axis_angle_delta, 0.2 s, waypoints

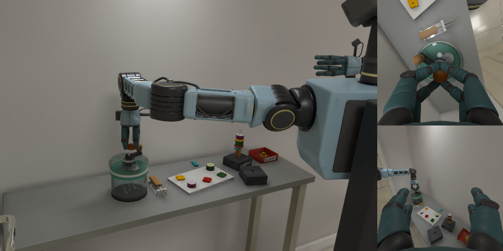R 420 -48 477, 40 91 -7, 92 -40 2, 112, tips 19 -66 131, 19 66 131, -19 66 131, -19 -66 131. L 383 612 188, 0 -1 -100, -100 8 0, 0, tips 20 7 129, 19 -7 129, -19 -7 129, -19 7 130. Base. Camera -729 581 648, 94 -14 -33, -13 -99 5

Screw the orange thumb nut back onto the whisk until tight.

right position: 0.0 0.0 0.0; rotation: 0.83 -0.55 0.09 0.1
left position: 0.4 0.9 -0.9; rotation: 0.07 -0.03 1.00 8.0; thumb: -0.1 -0.6 -0.3; index: 0.0 1.0 -0.4; middle: 0.0 1.1 -0.5; ring: 0.0 -1.1 -0.5
